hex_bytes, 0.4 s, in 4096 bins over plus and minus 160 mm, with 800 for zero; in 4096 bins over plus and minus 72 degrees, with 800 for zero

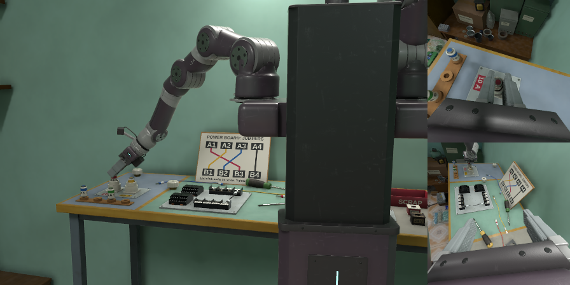R 337 96 1343, -65 54 54, 45 -30 84, 94. L -364 342 1548, -73 68 9, 14 3 99, 20. Base. Camera 416, 0 15 99, 100 1 0

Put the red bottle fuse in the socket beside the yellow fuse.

80080080080080080000079280585F800800800DC6800800800
